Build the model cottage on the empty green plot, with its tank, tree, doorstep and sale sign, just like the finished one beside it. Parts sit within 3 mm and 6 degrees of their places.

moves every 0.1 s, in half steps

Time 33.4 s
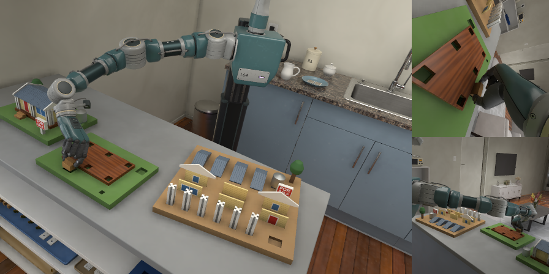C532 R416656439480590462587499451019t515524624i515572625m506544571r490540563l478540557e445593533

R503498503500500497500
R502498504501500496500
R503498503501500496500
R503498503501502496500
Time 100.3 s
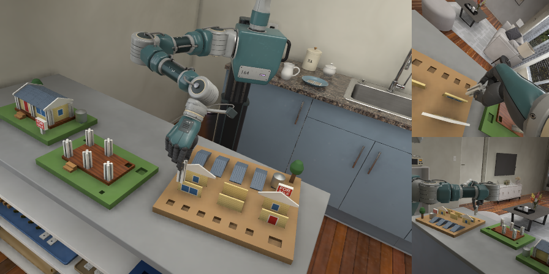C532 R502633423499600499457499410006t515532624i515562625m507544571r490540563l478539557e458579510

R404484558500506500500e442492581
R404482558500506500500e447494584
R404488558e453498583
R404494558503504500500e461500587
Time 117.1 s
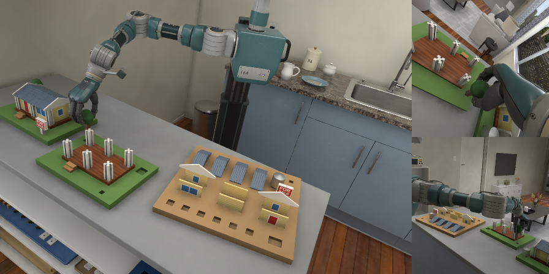C532 R414640480501600500451500413040t515518624i524573625m506572626r490541563l478540557e440577582

R486516504
R500512503
R503508503
hold
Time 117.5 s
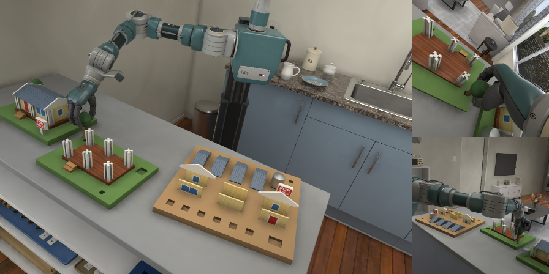C532 R413643480500600499450499413040t515518624i524573625m506572626r490541563l478540557e440577581

hold
R503498500
hold
hold
hold
R504498501
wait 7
R503500503
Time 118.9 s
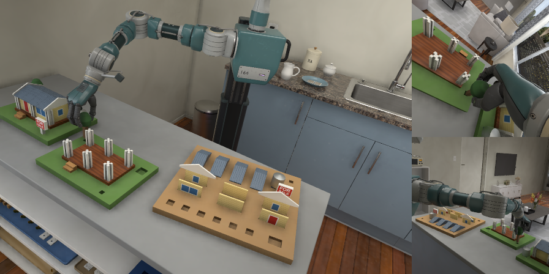C532 R413643480500600499450499413040t515518624i524573625m506572626r490541563l478540557e440577581

R503502503500502500500
R502504501498504499500
R503506500497504500500
R503506500
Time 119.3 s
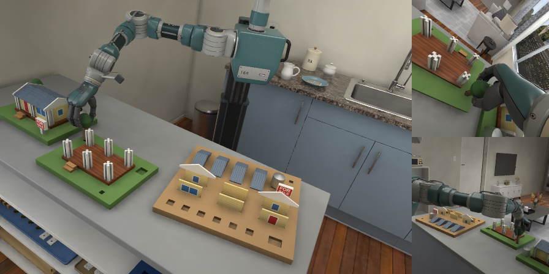C532 R413644479500600498448499414040t515518624i524573625m506572626r490541563l478540557e440577581

R504506501499502502500
R503508503
R503510503
R502510501
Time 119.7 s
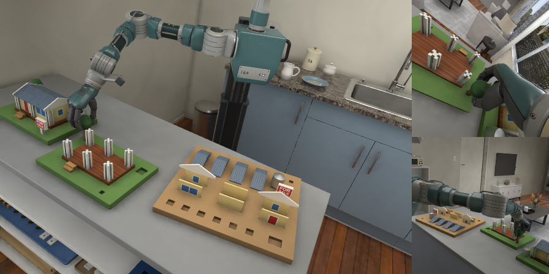C532 R413646480500600498448498415040t515518624i524573625m506572626r490541563l478540557e440576581

R503510500
R503508500
hold
R503500503
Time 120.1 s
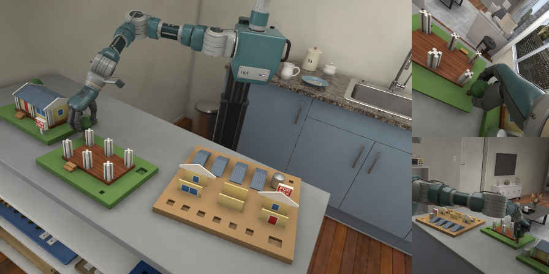C532 R413648479500600498448498415040t515518624i524573625m506572626r490541563l478540557e440577580

hold
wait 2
R502500501t500501500i500499500
R502502501t499500500i500499500m500499500
Rt500499500i500501500m500501500
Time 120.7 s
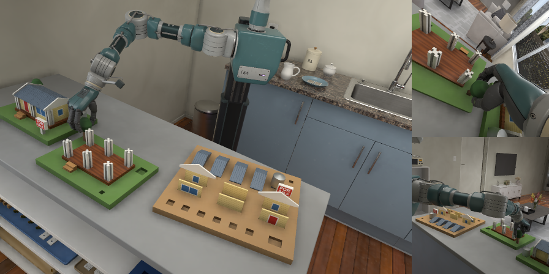C532 R413648479500600498448498415040t515518624i524573625m506572626r490541563l478540557e440577580

Rt500498500i500502500m500502500
Rt500498500i500503500m500503500
Rt500496500i500505500m500505500
Rt500492500i500509500m500510500r500500502l500500501
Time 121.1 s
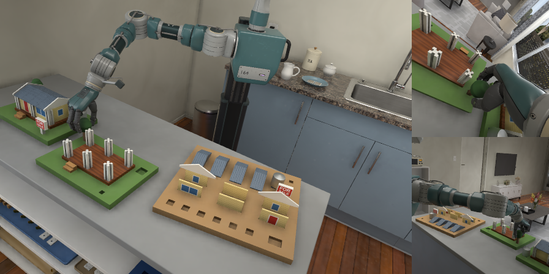C532 R413648479500600498448498415046t515515624i524576626m506576626r490541563l478540557e440577580

Rt500495500l500500502
Rr500500502
hold
R503488503r500499501
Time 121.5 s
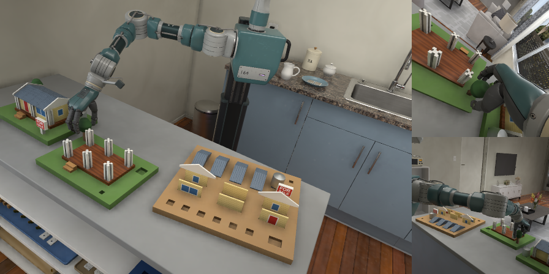C532 R413648479500600498448498415059t515510624i524584626m506584626r490541565l478540558e440577580

R503474503l501499501
R506454499
R511436499t500502500i500499500m500498499
R539436493500492500500t501504500
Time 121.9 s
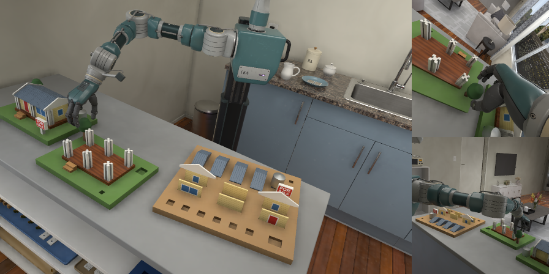C532 R414640479500600498448498415058t515511624i524584626m506584625r490540566l479539559e440576582

R575452487500484500500t500501500m500499500
R603472481501480498500i500499500m500499500
R613486478501478498500t500499500e496510489
R614498477500476500500
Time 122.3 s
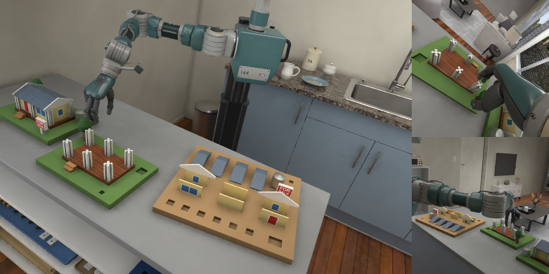C532 R433633476500600498460498409056t515512624i524582626m506582625r490540566l479539559e440576582

R614502477500476500500
R616504478500476500500
R616504478500476500500
R616506478501476498500
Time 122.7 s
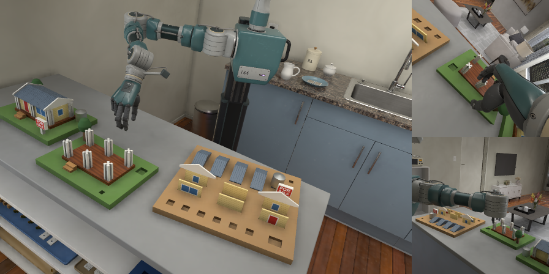C532 R457634471500600498476498403056t515512624i524582626m506582625r490540566l479539559e439577575

R616506478501476498500
R616506478500476500500
R614506480500476500500
R614506480500476500500
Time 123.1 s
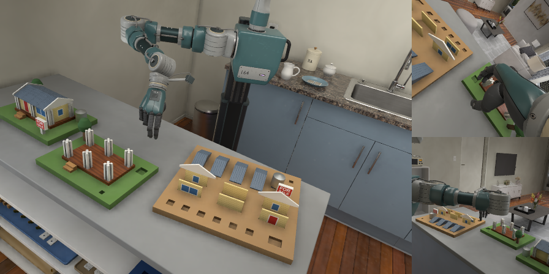C532 R481635467500600499494499400056t515512624i524582626m506582625r490540566l479539559e438579562

R614506480501478498500
R616506478501478498500
R616506478500476500500e516506410
R614504480500476500500e525506409
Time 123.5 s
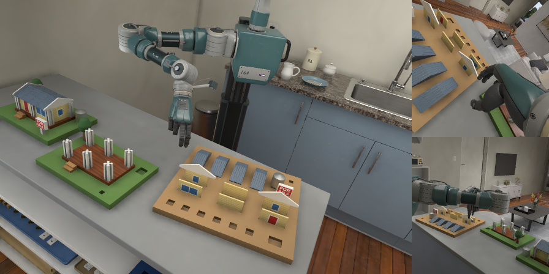C532 R502637462501600500508500400056t515512624i524582626m506582625r490540566l479539559e441582543

R614502480500476500500e529510410
R614506480500476500500e539514408
R614506480499476502500
R614506480500478500500
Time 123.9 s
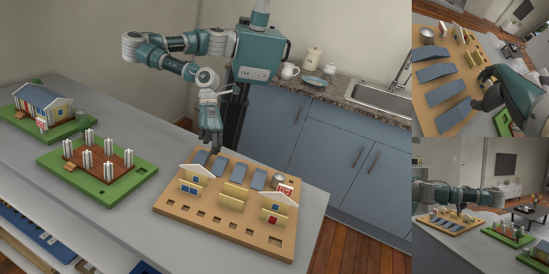C532 R529638457500600500528500404056t515512624i524582626m506582625r490540566l479539559e450584522

R614506480498478499500
R614506480498476499500e562508421
R614504480500476500500
R614504480500476500500
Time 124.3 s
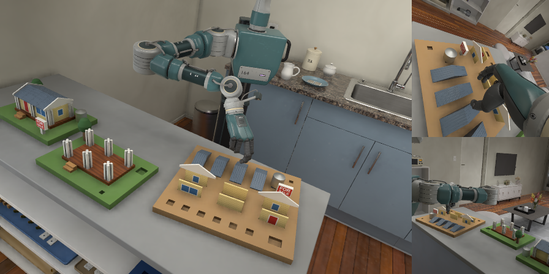C532 R553639453500600500544500410056t515512624i524582626m506582625r490540566l479539559e465586504

R613506481500476500500
R613508481498478499500e581510442
R612510480498478499500e588506445
R598512481500480500500e579504456
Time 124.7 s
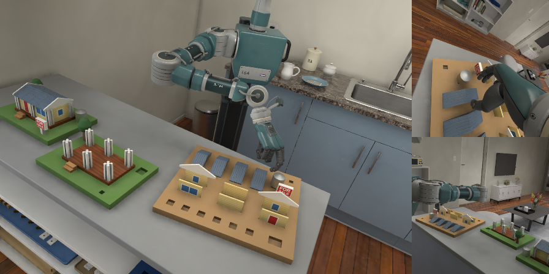C532 R574641449500600500557500418056t515512624i524582626m506582625r490540566l479539559e483588491

R575512487500484500500
R546512494498490499500
R521516499
R507514501
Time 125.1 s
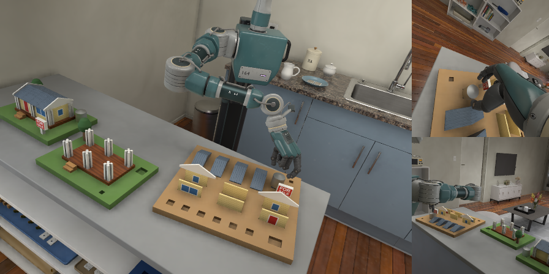C532 R588644446500600501565500424056t515512624i524582626m506582625r490540566l479539559e492590487

R503510503
R503506503
hold
hold
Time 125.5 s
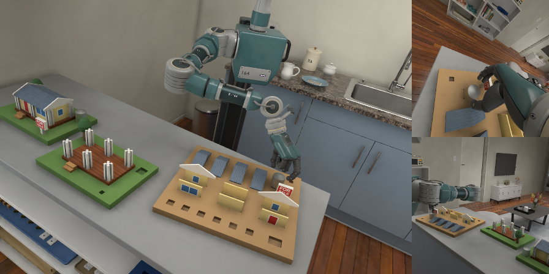C532 R589646446500600500565500424056t515512624i524582626m506582625r490540566l479539559e493591487

hold
hold
hold
R500500503
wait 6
R503514503
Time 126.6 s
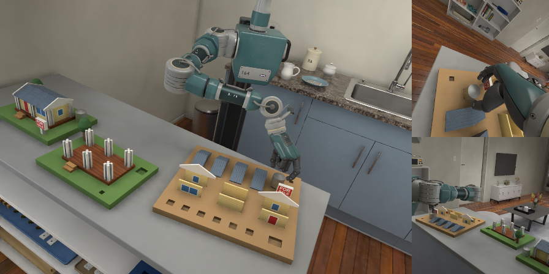C532 R588646446500600500565500424056t515512624i524582626m506582625r490540566l479539559e492591487

R500530503
R500534503
R502528501t500503500i500497500m500498500
R503518503t500505500i500495500m500495500
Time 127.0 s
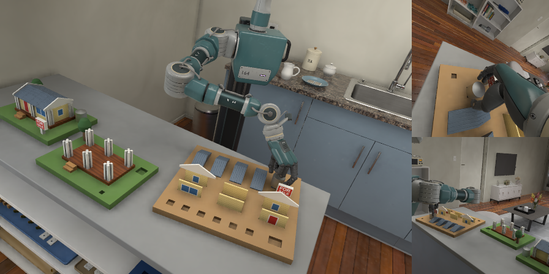C532 R588652446500600501565500424054t515512624i524581626m506581625r490540566l479539559e493595487

R502510501t500505500i500495500
Rt500504500i500495500m500495500
Rt500504500i500495500m500495500
Ri500494500m500496500
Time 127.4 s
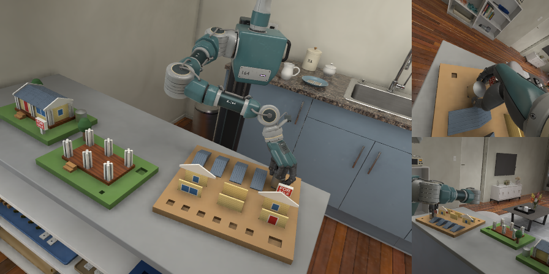C532 R588654446500600500565500424041t515519624i524574626m506574625r490540566l479539559e493596487

Rt500504500i500494500m500496500
Rt500499500i500497500m500496500
Ri500500499m500499500
Rt500503500i500498500r500500499l500500499
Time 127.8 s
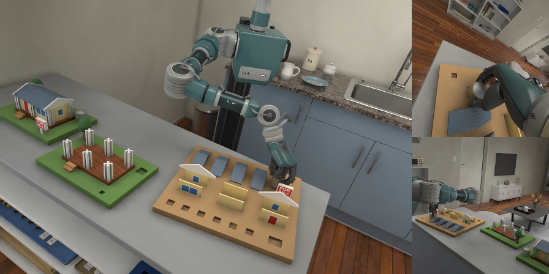C532 R588654446500600500565500424040t515517624i524572625m506572625r490540566l479539559e493596487

Ri500498500r500500498
Rl500500498
Rt500504500m500499500r500501498
Ri499497499
R503498503
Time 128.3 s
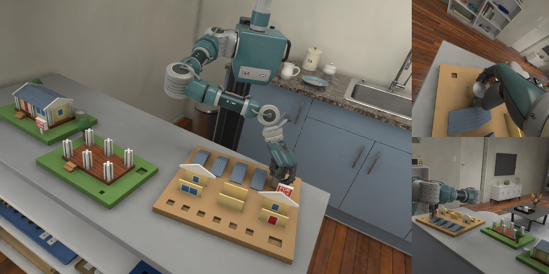C532 R588654446500600500565500424038t515519625i524571626m506572625r490541563l479539557e493596487

R503488503l500501499
R502474501
R496452502
R486434501e484462500
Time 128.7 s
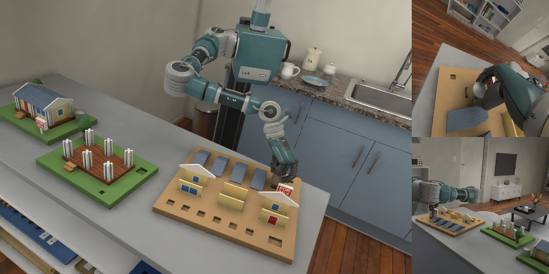C532 R588648446500600500565500424038t515519625i524571625m506572625r490541563l478540556e492593487

R462426503e464452509
R435426501500502500500
R411440502500504500500
R398458502500506500500
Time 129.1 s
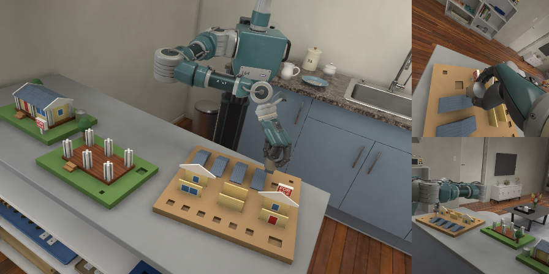C532 R575634446500600500564500423038t515519625i524571625m506572625r490541563l478540556e480584492

R393474501502506501500
R391484501502506501500e421484562
R388490502
R388492502499504502500
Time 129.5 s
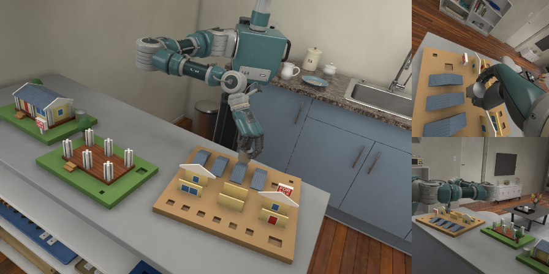C532 R551630446500600500561500421038t515519625i524571625m506572625r490541563l478540556e463581505

R388494502500506500500
R388494502500506500500
R388494502502506501500
R388494502502506501500
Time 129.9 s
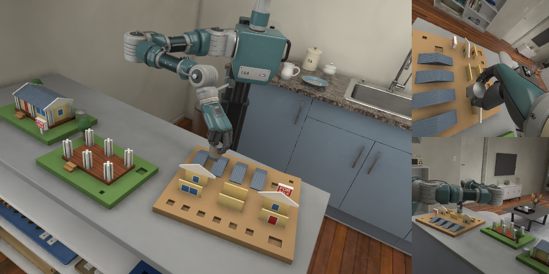C532 R527629445500600500558500418038t515519625i524571625m506572625r490541563l478540556e451582520

R388492502e463492568
R388494502499504502500e468488564
R388494502499506502500
R388500502500506500500
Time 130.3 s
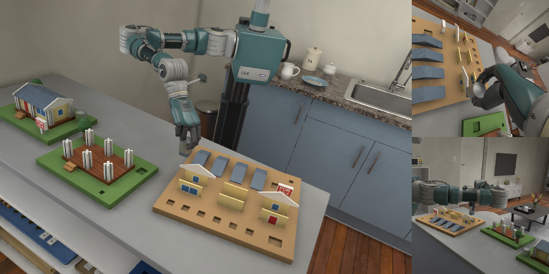C532 R502628445500600500555500416038t515519625i524571625m506572625r490541563l478540556e444580534

R388510502500506500500
R392522503502506501500
R402544503500504503500
R419562501499504502500
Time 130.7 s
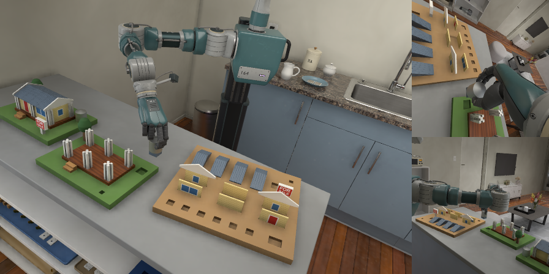C532 R479633445500600500551500414038t515519625i524571625m506572625r490541563l478540556e441581543

R449568502
R476560504
R495544503
R502528501
